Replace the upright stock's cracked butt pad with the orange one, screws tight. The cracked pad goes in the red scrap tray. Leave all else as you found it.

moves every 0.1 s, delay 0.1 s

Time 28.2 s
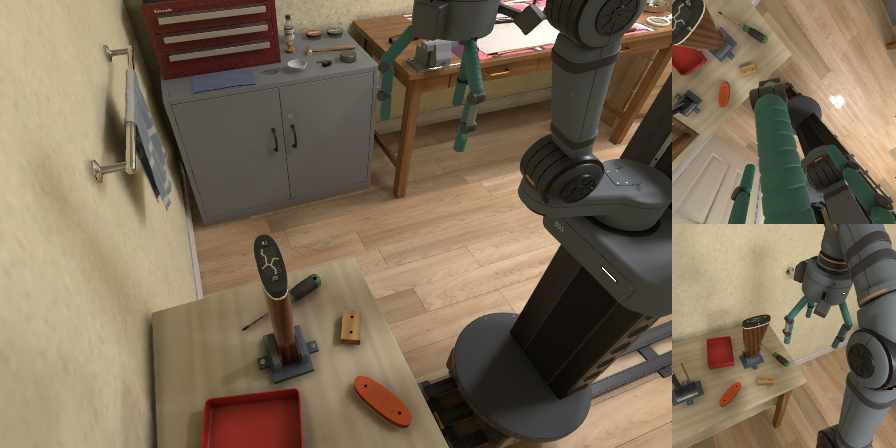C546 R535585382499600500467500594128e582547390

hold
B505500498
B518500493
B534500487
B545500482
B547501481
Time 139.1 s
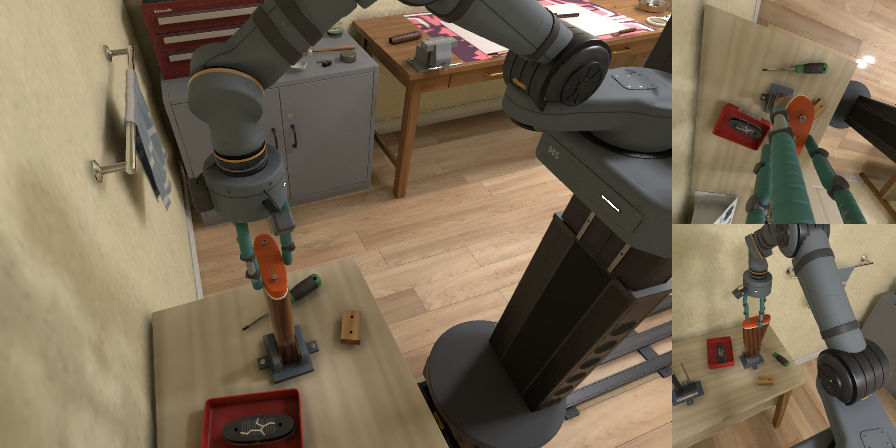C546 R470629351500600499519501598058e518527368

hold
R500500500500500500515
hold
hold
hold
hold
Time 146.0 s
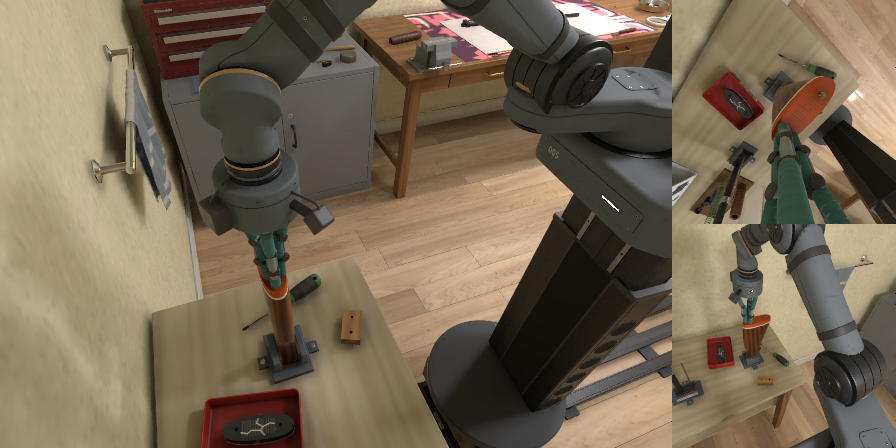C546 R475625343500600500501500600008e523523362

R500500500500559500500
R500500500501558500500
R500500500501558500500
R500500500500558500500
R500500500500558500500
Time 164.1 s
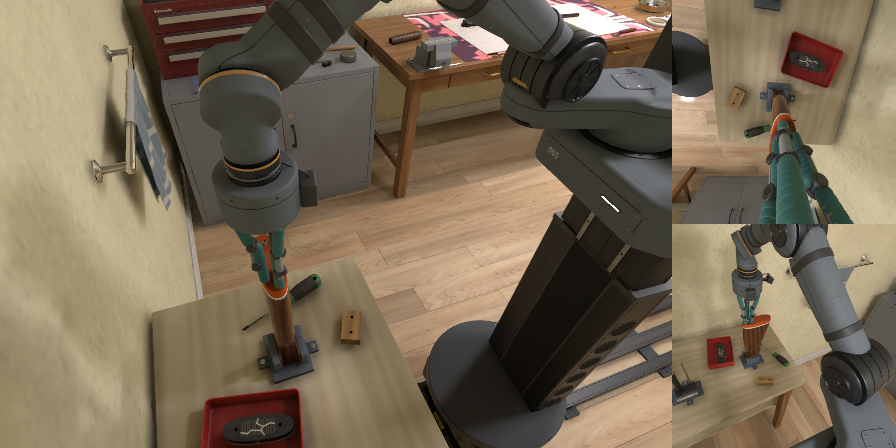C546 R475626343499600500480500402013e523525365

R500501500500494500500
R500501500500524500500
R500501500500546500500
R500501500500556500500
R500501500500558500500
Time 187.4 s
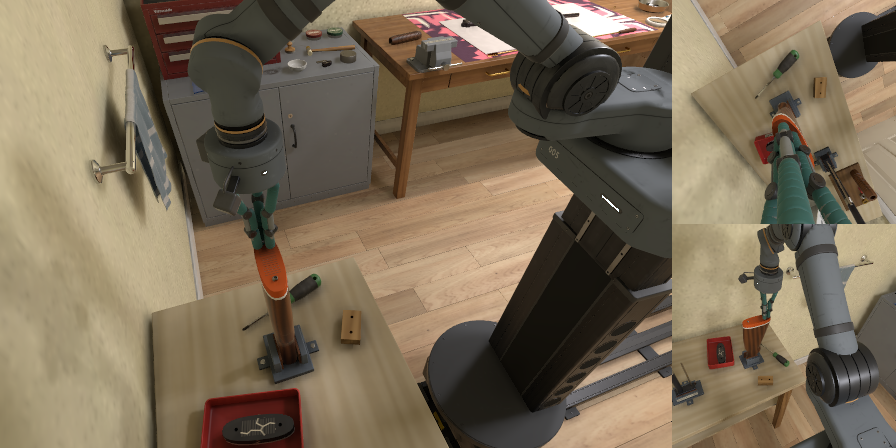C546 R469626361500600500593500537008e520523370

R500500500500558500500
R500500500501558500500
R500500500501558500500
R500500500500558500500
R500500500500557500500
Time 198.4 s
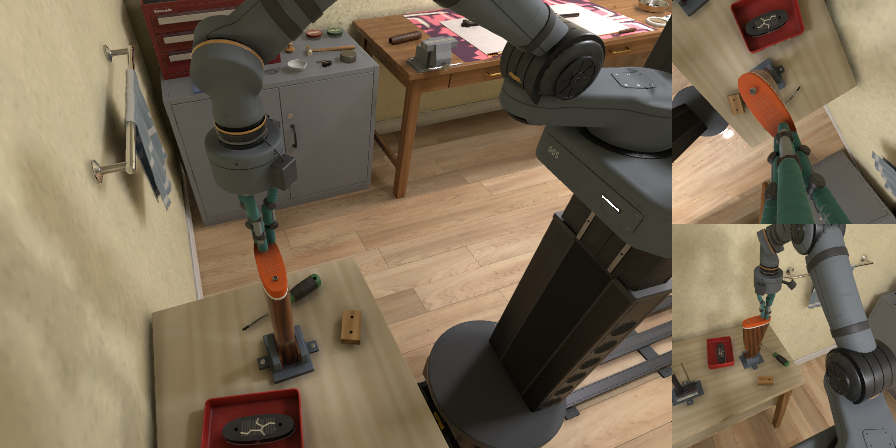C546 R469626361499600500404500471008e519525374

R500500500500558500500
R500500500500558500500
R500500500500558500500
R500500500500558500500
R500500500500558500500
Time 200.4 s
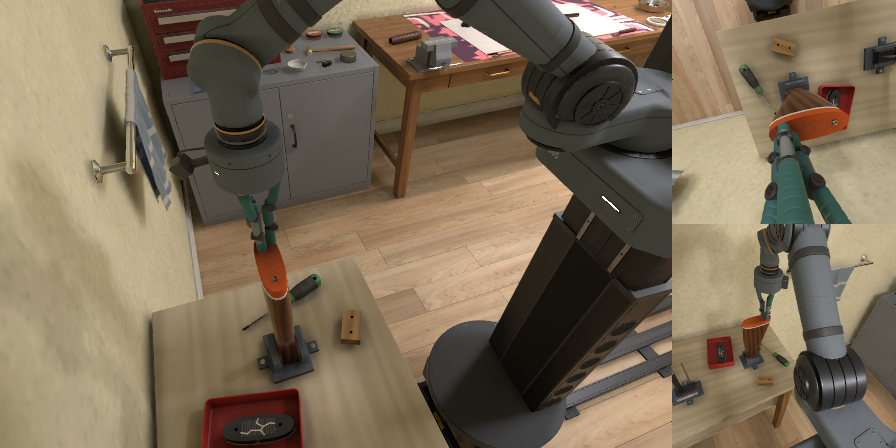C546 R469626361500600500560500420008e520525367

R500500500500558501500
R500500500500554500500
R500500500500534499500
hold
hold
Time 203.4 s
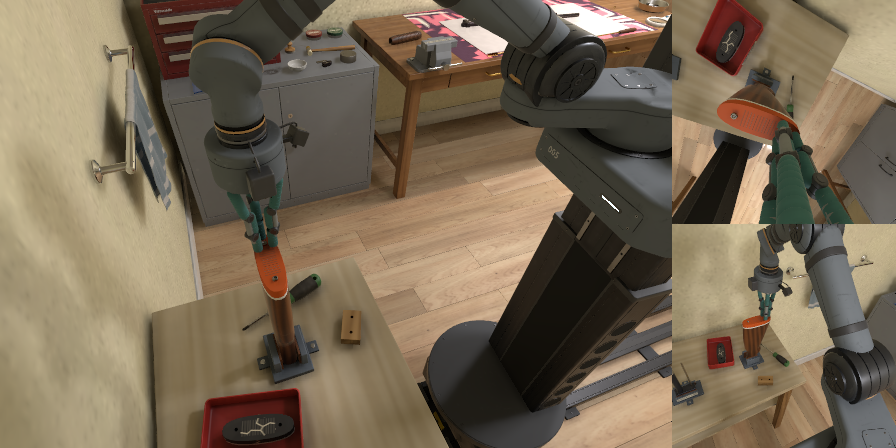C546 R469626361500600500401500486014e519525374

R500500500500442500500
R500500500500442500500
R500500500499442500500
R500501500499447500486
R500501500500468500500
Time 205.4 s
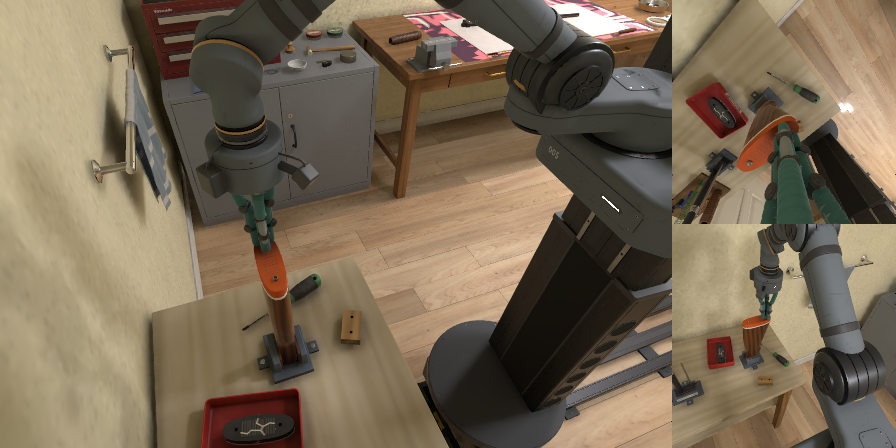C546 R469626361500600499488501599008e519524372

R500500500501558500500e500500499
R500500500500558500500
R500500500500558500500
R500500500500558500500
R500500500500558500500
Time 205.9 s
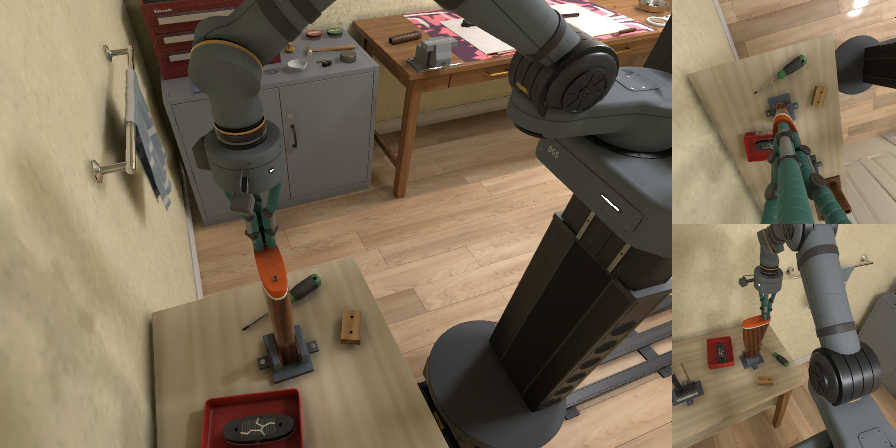C546 R469626361500600500583500556008e519524370

R500500500500558500500
R500500500501558500500
R500500500501557500500
R500500500500557500500
R500500500500558500500
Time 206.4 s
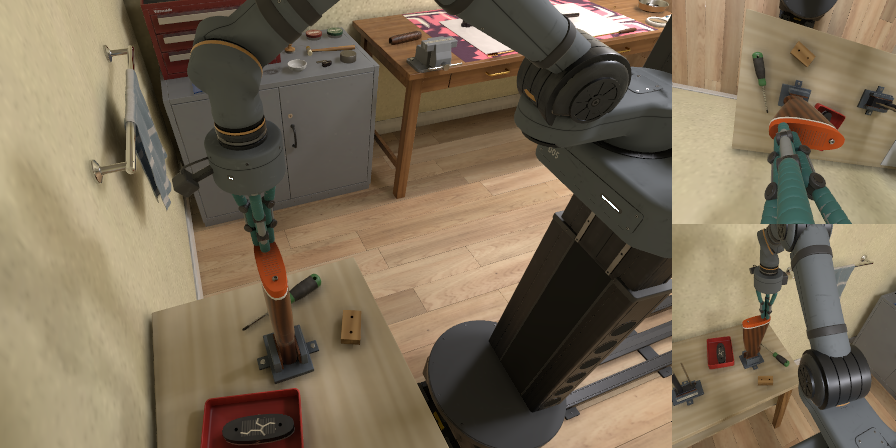C546 R469626361500600500589500453008e520524368

R500500500501558500500
R500500500501558500500
R500500500500558500500
R500500500500554500500
R500500500500534500500
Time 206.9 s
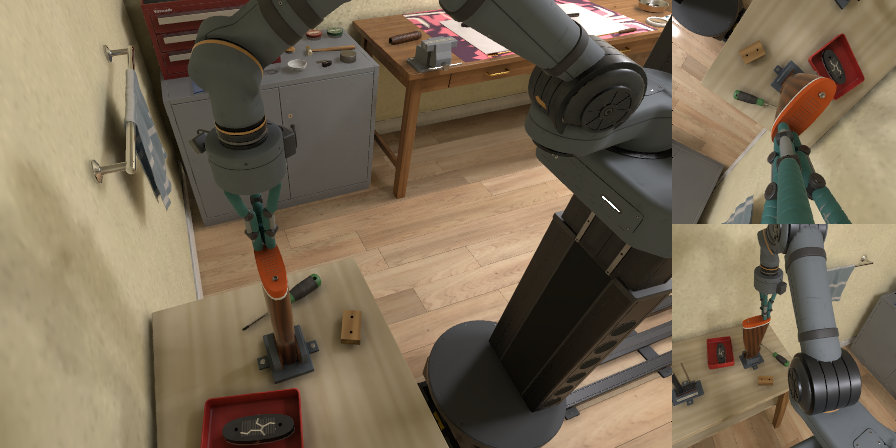C546 R469626361499600500502500400008e521525365

hold
hold
hold
R500500500500500499510
R500500500500500499509
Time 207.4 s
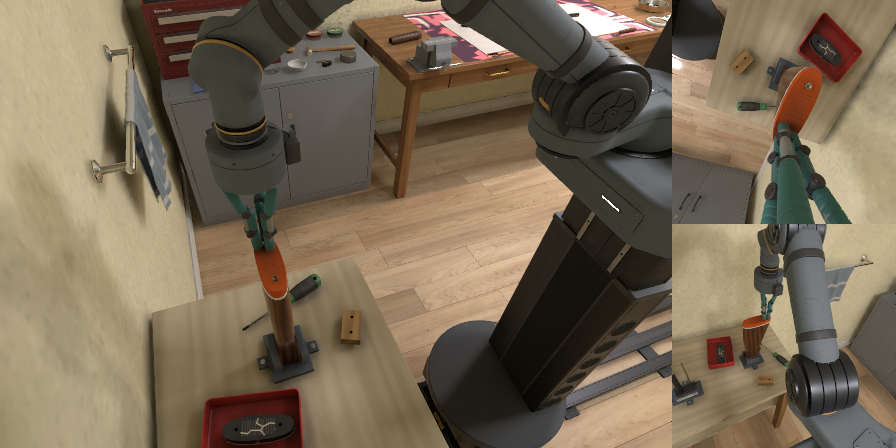C546 R469626361500600500491500400010e521525365

hold
hold
R500495501500497501500
R500486501499492501500
R506478504498485503500
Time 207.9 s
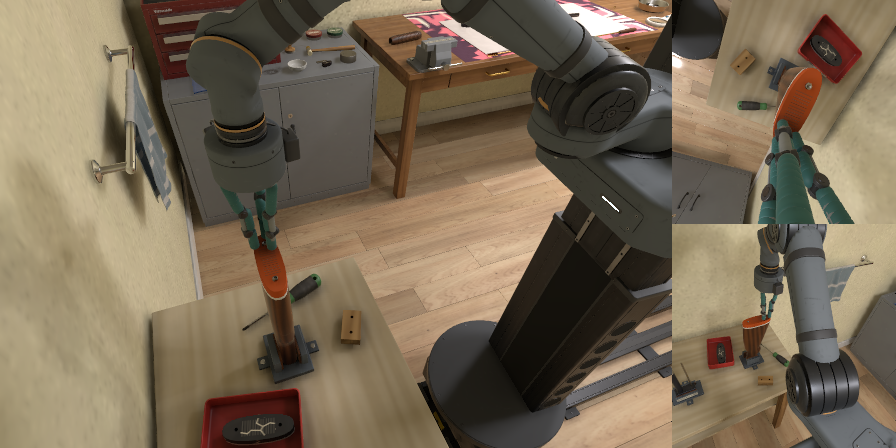C546 R469623361499600499497499400017e522524366

R517475512496478507500
R526484517494473510513
R529499521494473512500e533473518
R529511522495474513500e526480522
R525514518496477512522e516485526
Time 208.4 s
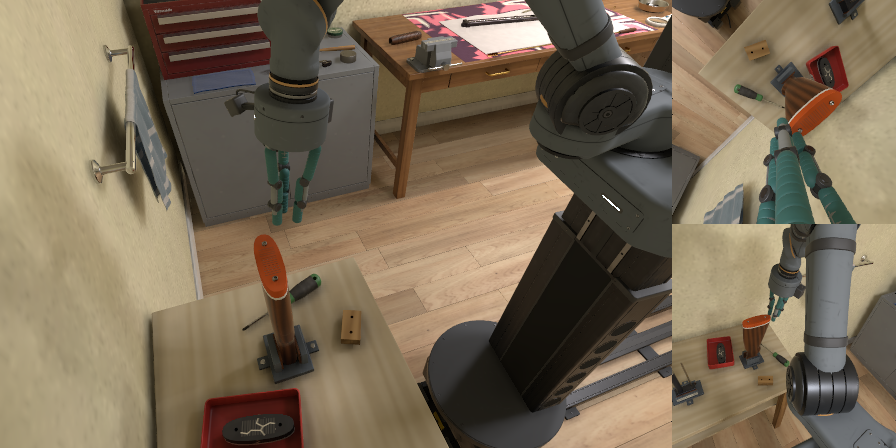C546 R481619370482598487542495410030e538508375

R517513515497483510500e506492524
R512513512498487508500e501498519
R511513509499488508500
R511513508499488508500
R511512509498488509500
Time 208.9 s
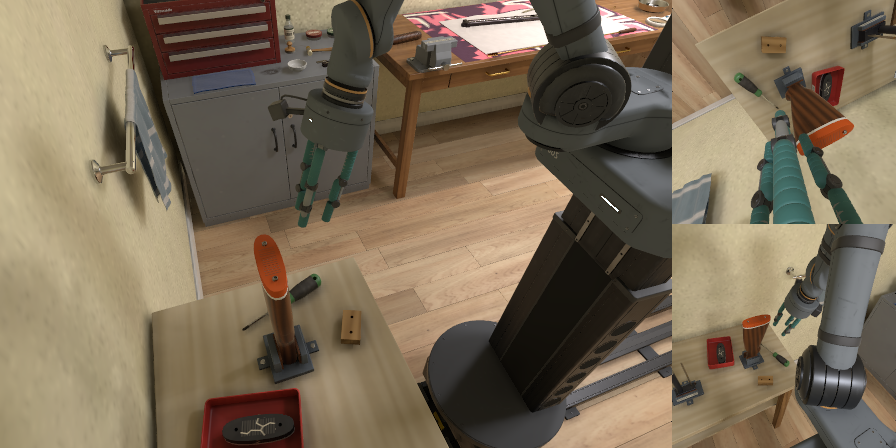C546 R489626377471593478565502424044e540507385

R510513509498488510510
R510516510499487512500
R510519511500485514500e507524519
R510520512501484515500
R510521513501485516500
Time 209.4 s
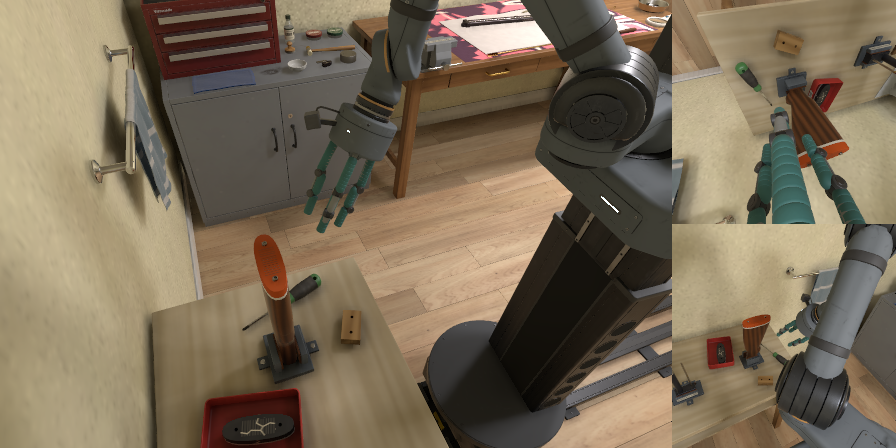C546 R495635382457584467580518442054e542518395

R510525515501484519500
R510533517502481524500
R510539518504478528500
R507545517507478532500
R503550517509479535500
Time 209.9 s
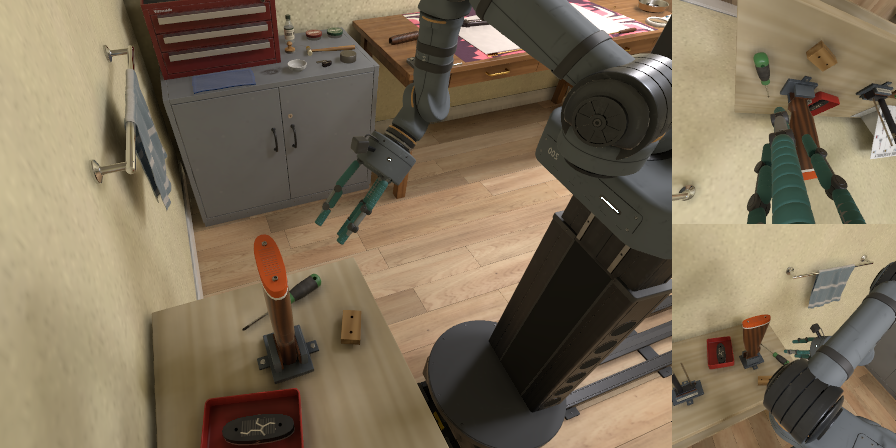C546 R499654391438561451577558475055e549550420

R499552514511481535500
R495552510513484534500
R491547504513487530500
R489539500513491524500
R490530498511494517500
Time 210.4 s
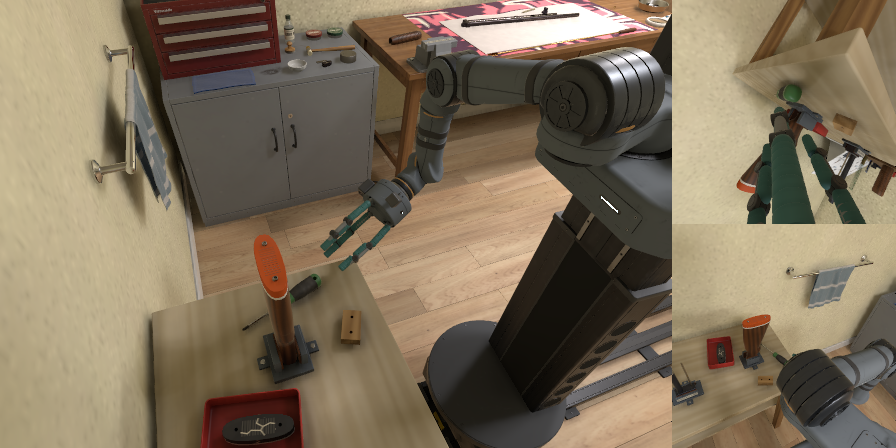C546 R496679395426532441533594509055e555598428

R492520497509497511500
R495510498506499506500
R498504499
hold
hold
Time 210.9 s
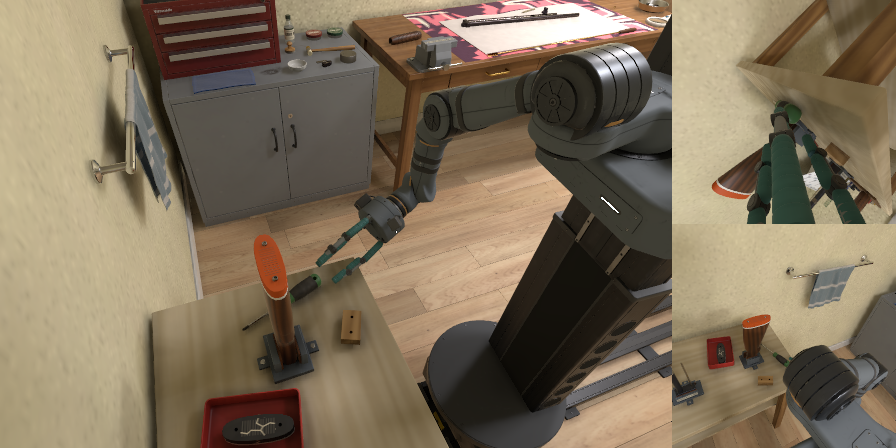C546 R494685394425529441522596518055e555607425

hold
R495502497
R490504495500500500497
R487506492
R485506491500500500494
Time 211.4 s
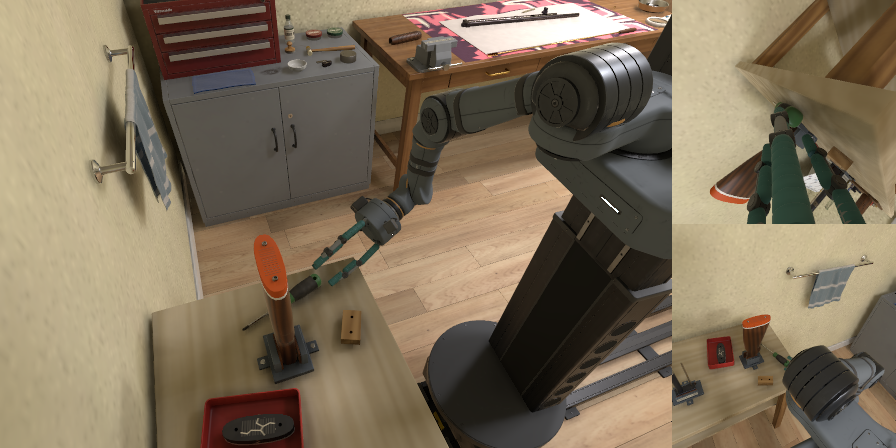C546 R490686393425529441522596518052e553608423

R485505490
R487504491500500499497
R490503493
R493501494
hold
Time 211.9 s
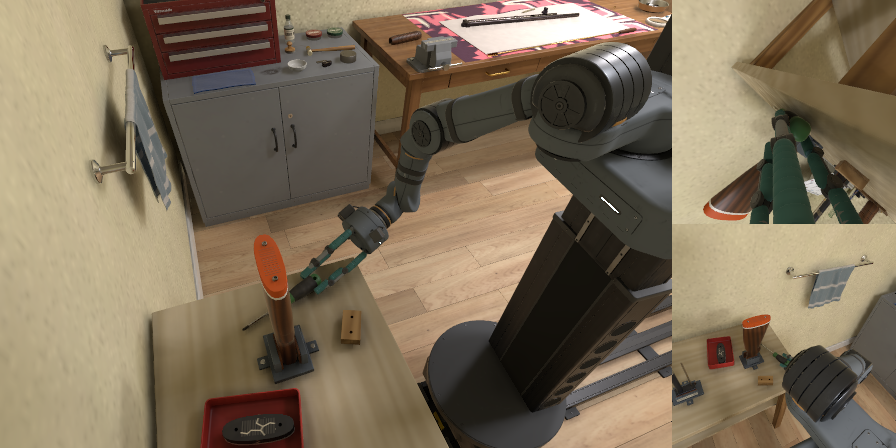C546 R484688388425529440523596518046e548610418

R499500499
hold
hold
R500501501
R500503501
R500504500
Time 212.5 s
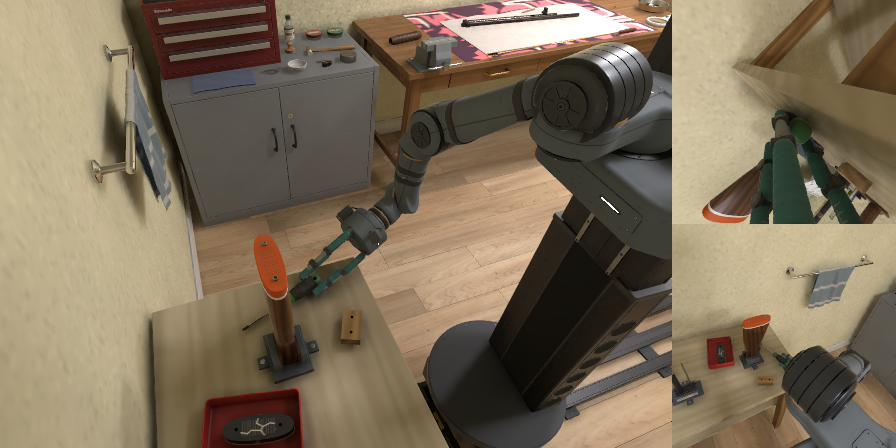C546 R484689388425529441523596518046e548611418

R500505499
R500505500
R500504500
R500504500
R500505500
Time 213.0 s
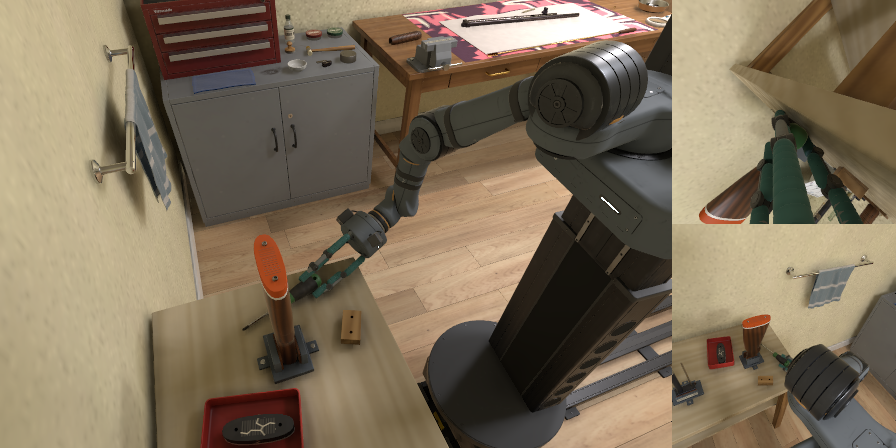C546 R483691388425529441523596518045e548614417

R500500500
hold
hold
hold
hold
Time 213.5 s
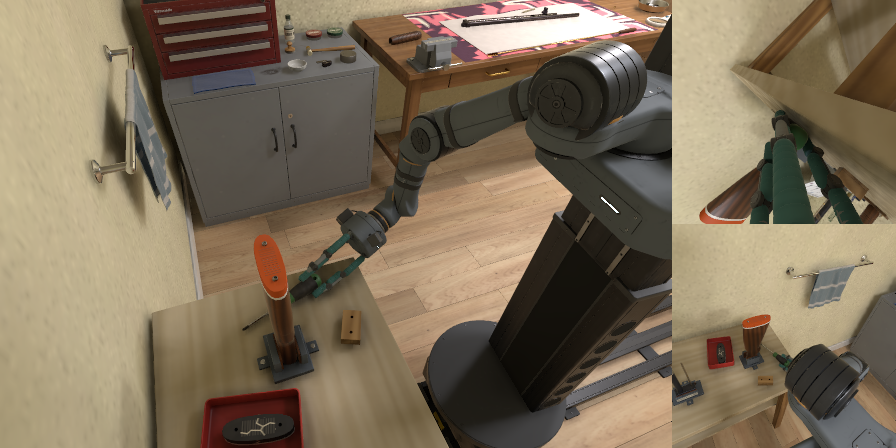C546 R483691388425529441523596518046e548613417

hold
R501501500500500500479
R501502500500501500460
R501502500500501499460
R501501499500500499460
hold
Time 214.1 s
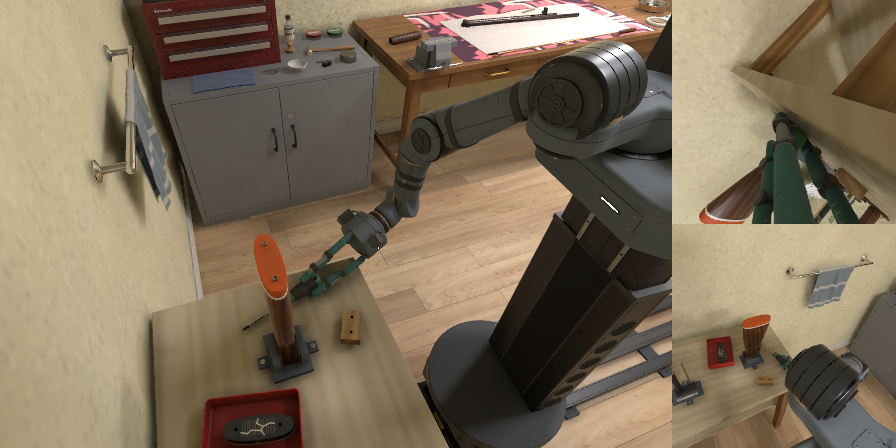C546 R484691388425529441523596518038e549613417

R500500499
hold
hold
hold
hold
R502498502
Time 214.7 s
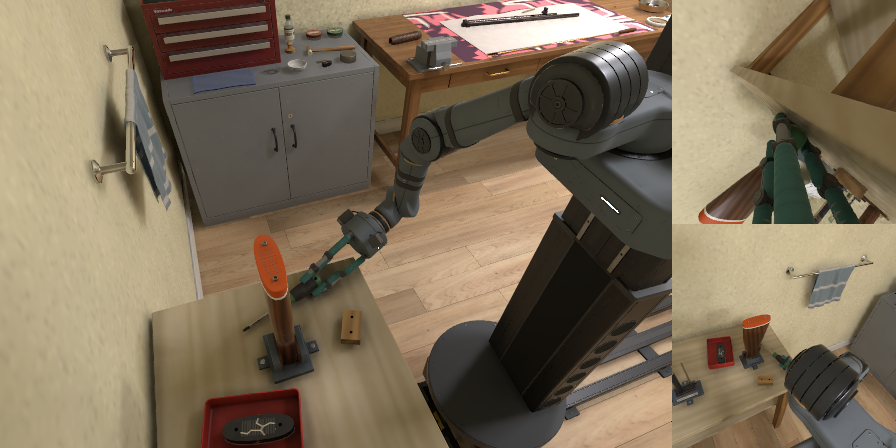C546 R484691388425529441523596518037e549613417

R505497505
R508497507500500501500
R510499508
R509501507
R506501505500500500511
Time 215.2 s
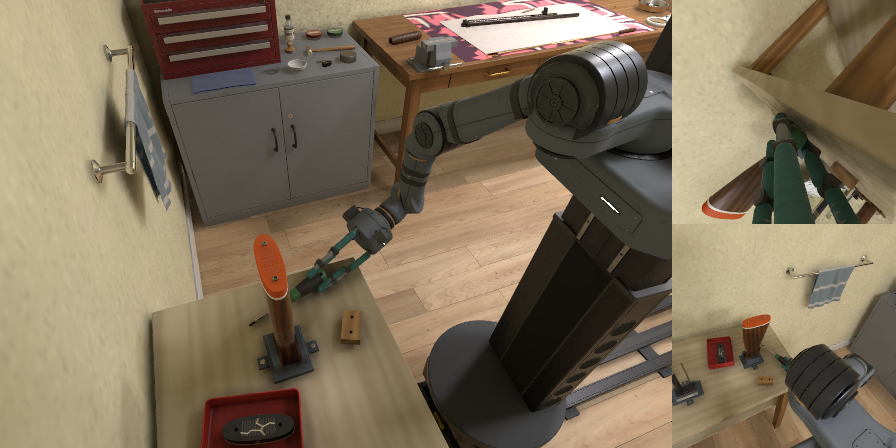C546 R488691391425529441523596518037e551613420

hold
R500499500500500500512
R500498500
R500498500499500499500
hold
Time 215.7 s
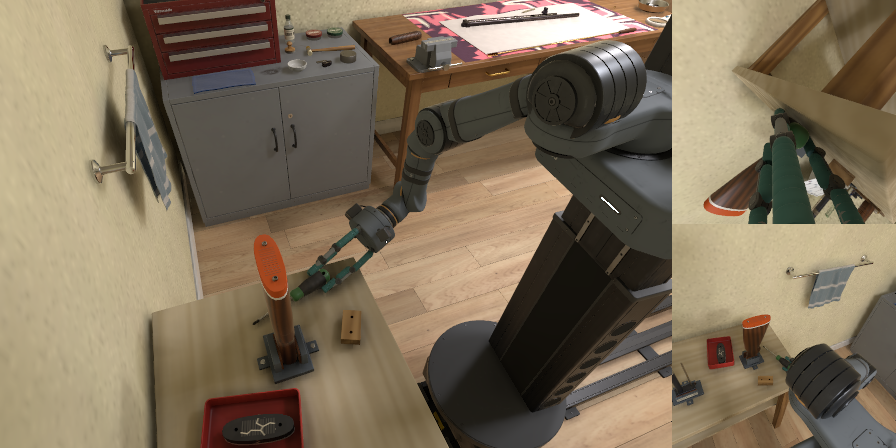C546 R488690392425529441523596518050e552612421

hold
hold
R500499500496500506497
R500498500493500511496
R500498500492500511500
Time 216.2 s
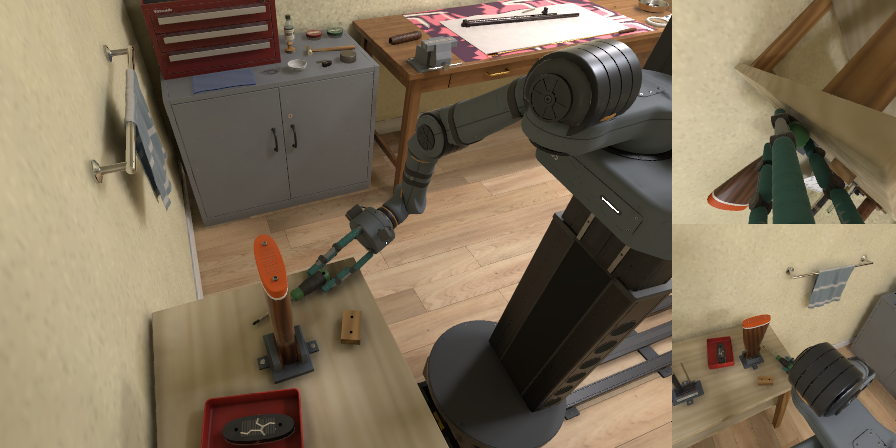C546 R488690392423520440516598512046e553619421

R501498500494500508500
R501498500497500504500
hold
R500500500
hold
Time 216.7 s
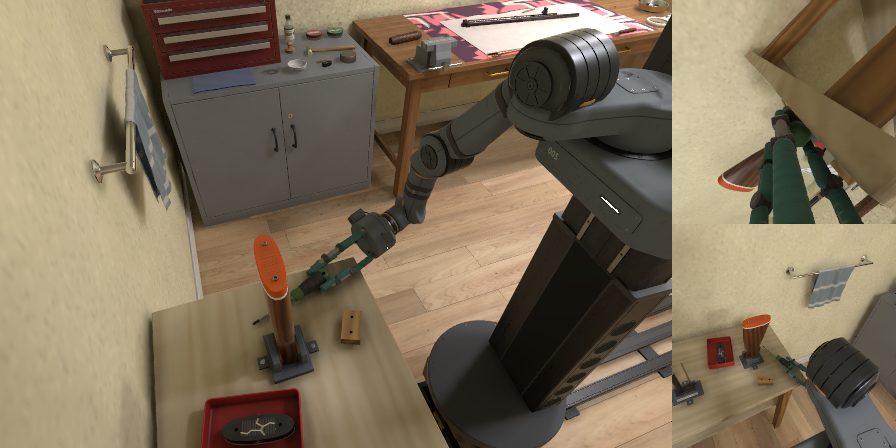C546 R489689391422511438509599507046e555625420

R500501500
R500502500
R500504500
R500505500
R500505500
R500504500
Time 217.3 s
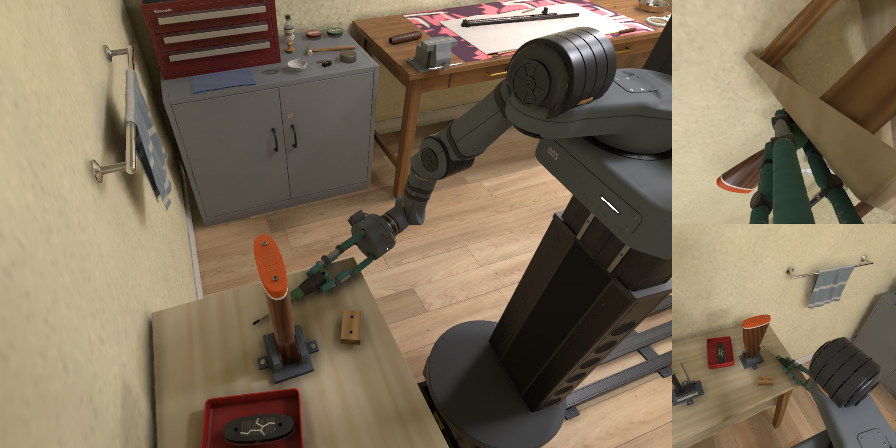C546 R489691391422511438509599507046e556628419

R500504500
R500505500
R500500500500500500500
hold
R500500500
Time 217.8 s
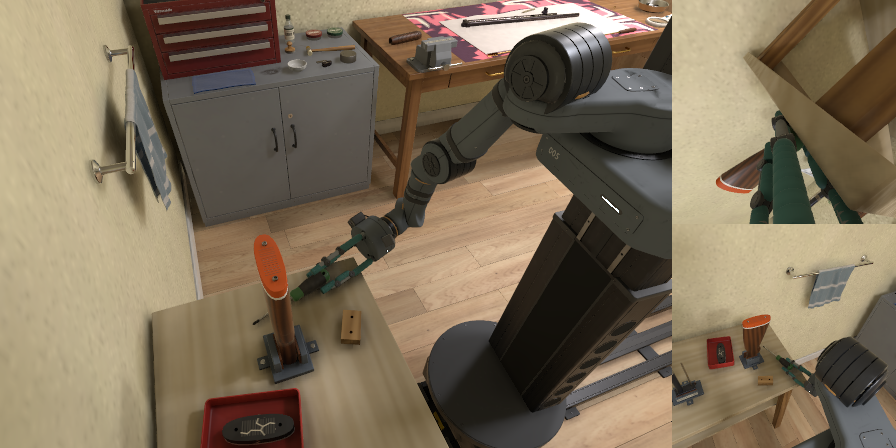C546 R488691392422510438508599506046e556629419

hold
hold
hold
R500501500500500500478
R500501500500500500460
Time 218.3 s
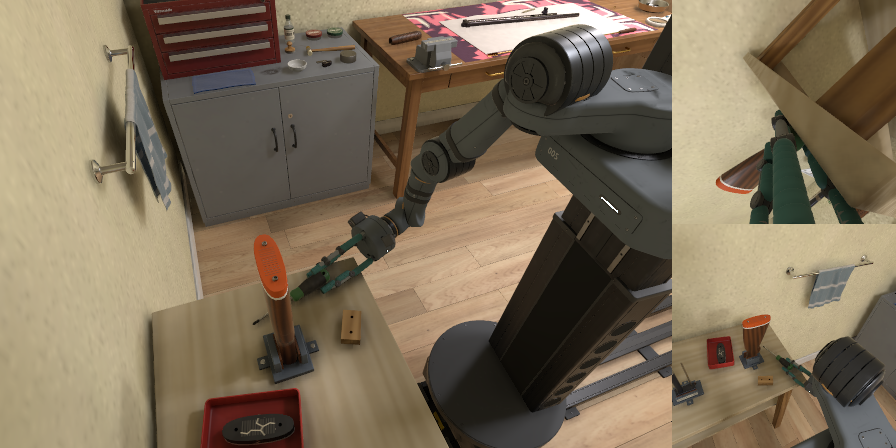C546 R489691392422510439508599507046e556629419

R500501500500500499460
R500501500499500499460
R500501500500500500462
R500500500
R500496500
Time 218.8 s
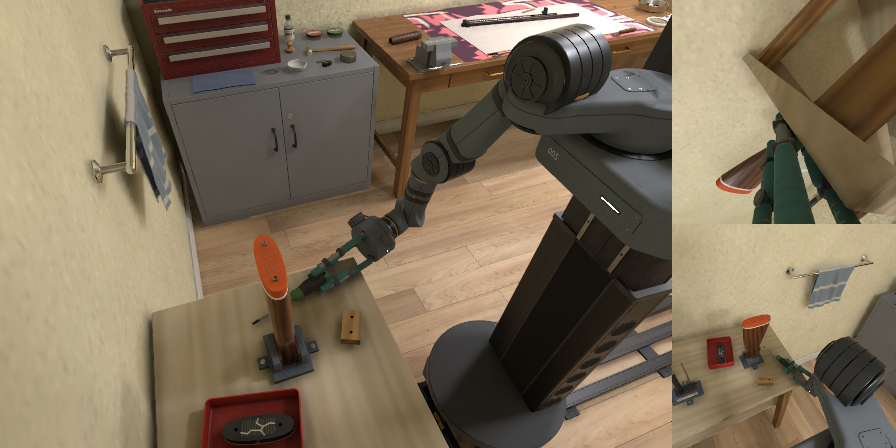C546 R489692391422510438508599506037e556629419

R500492500
R500487500
R500484500
R500488500
hold
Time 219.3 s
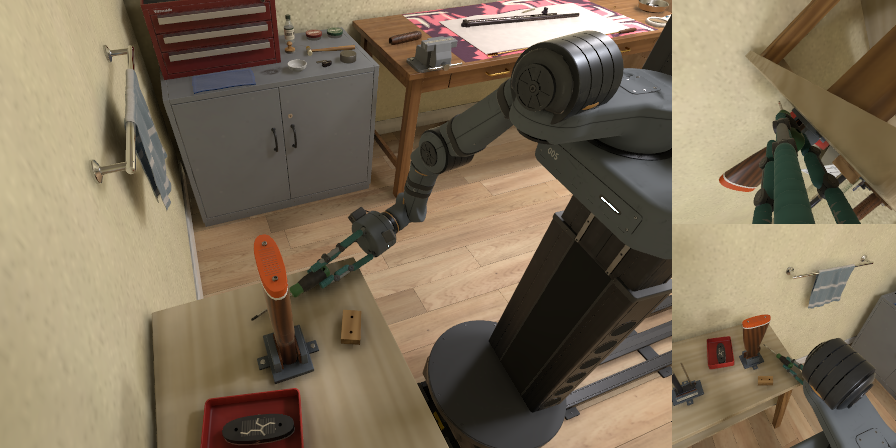C546 R489686392422511439509599507037e555621421

hold
hold
hold
R500498500
R500492500e501493498
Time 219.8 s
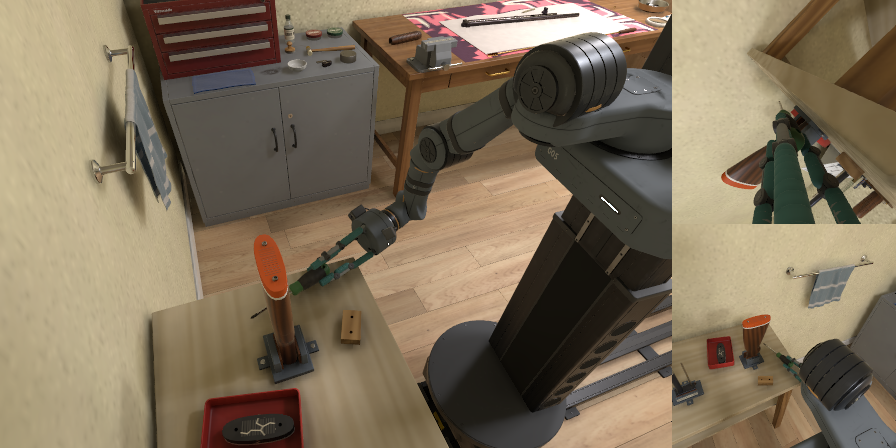C546 R489686391422511438509599507037e555621421

R500483500e501485499
R500478500e500480500
R500480500e500481500
R500486500e501487499
hold
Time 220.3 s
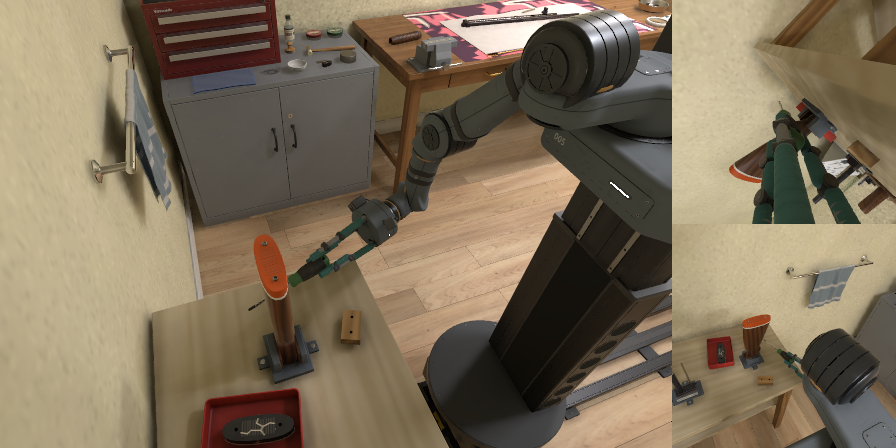C546 R489677392422511438509599507037e555612420

R500499500
hold
hold
R500499500
hold
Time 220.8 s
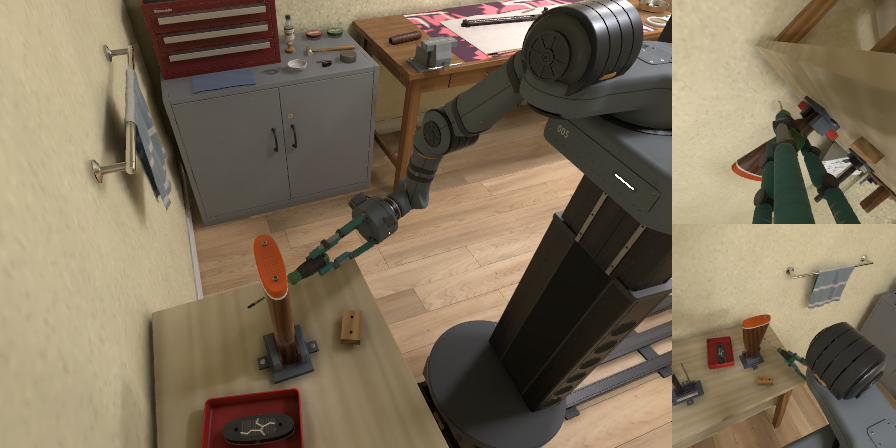C546 R489676392422511438509599507037e555612420

hold
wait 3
R500490500506499501500
R500479500513498502500
R500469499521496502500
R500463498527494502500
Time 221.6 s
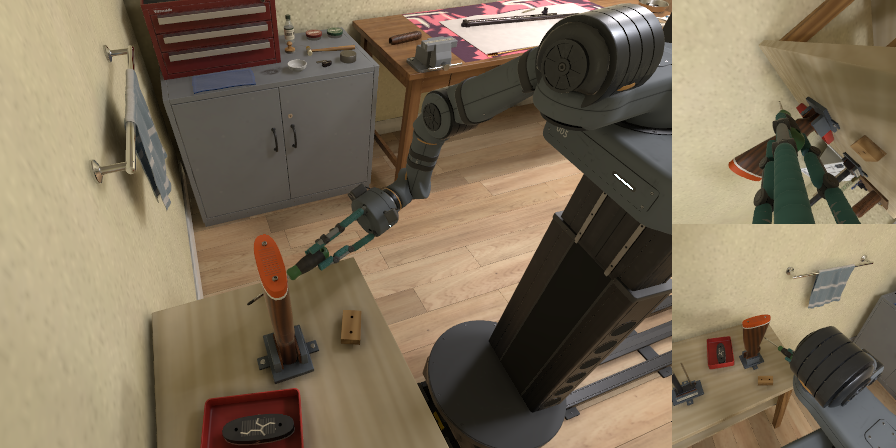C546 R488668392423522440507596525037e553596421

R500460498532490502500
R499459497537486502500
R499458496540482502500
R499457495542477501500
R498457494544472499500
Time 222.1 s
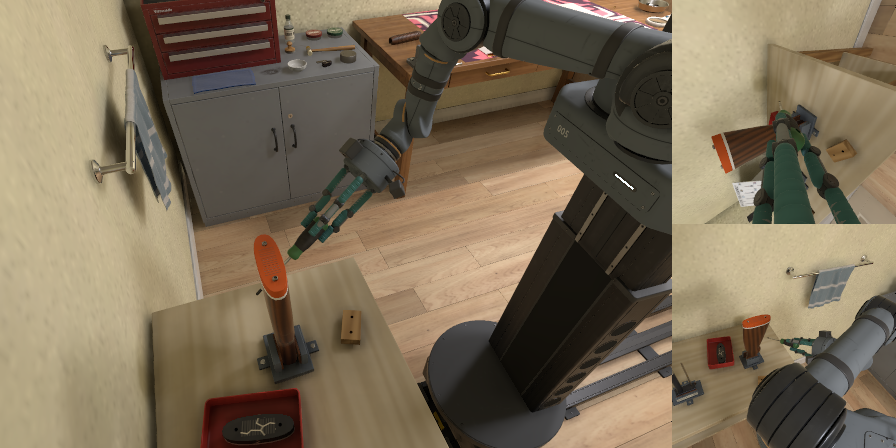C546 R489646390438561451489556582037e552549406

R496457494543467498500
R495457493540463496500
R494458493537459494500
R493458492534456493500
R493458491529454491500e484470464
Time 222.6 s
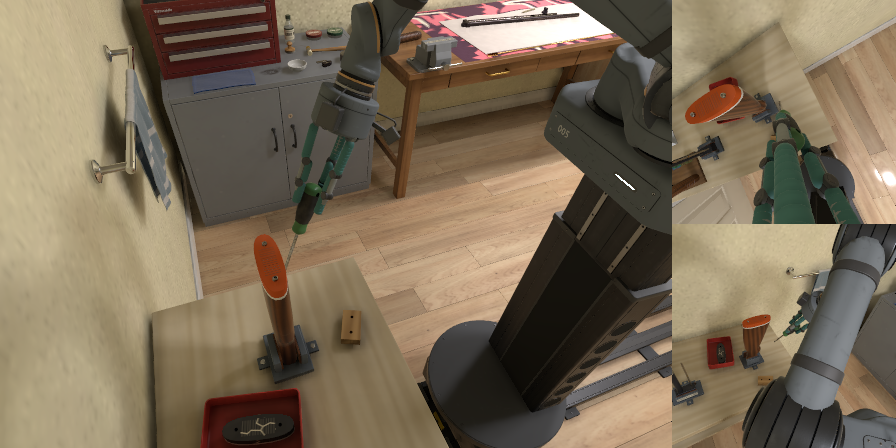C546 R487622386471593477431497572037e547515381

R492457490525452490500e484482468
R491455489521450489500
R488453485516448490500
R484452480510447494500
R481452474504447498500
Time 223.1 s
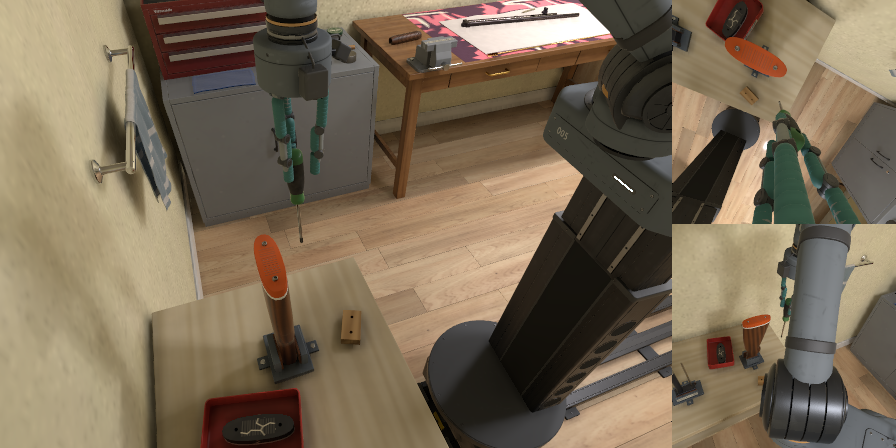C546 R482597377499600499401499484037e538507367

R479454469501450499500
R478461468500458500500
R478474469499468500500
R482486474499478500500
R488498483499487500500
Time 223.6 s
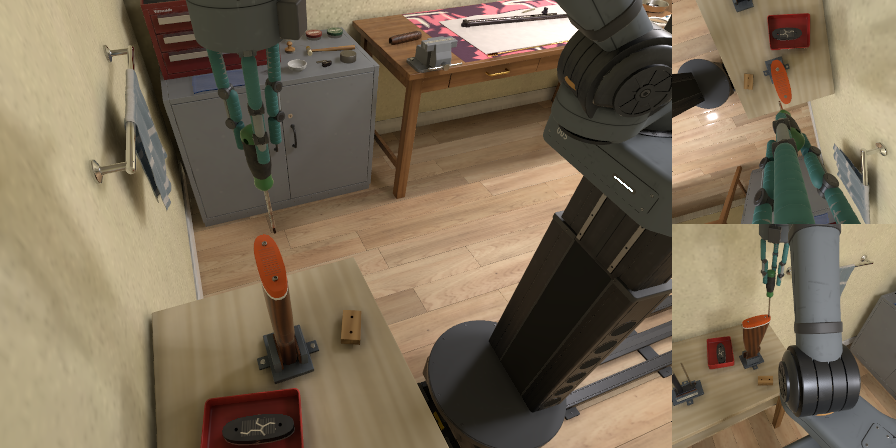C546 R471579361500600500435500424037e531507363

R494505492499493500500
R498504497
hold
hold
hold
hold
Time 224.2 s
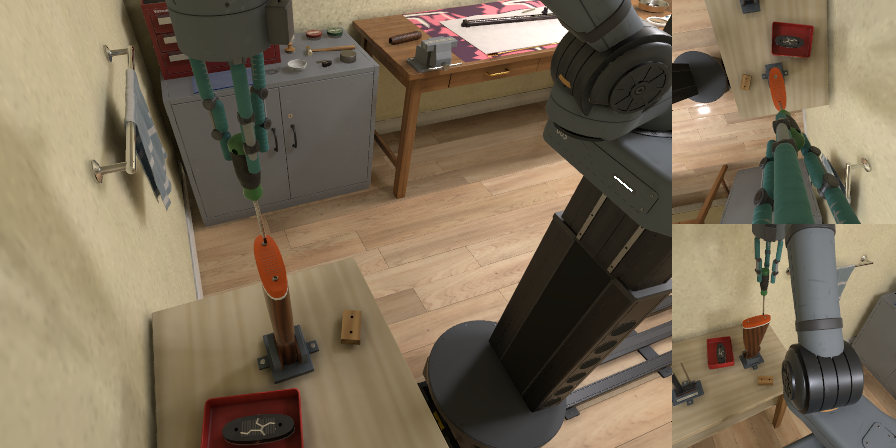C546 R470581359500600500440499420037e529509363

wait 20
R499500501
R499501502
R498502504
R498502505
R498502505
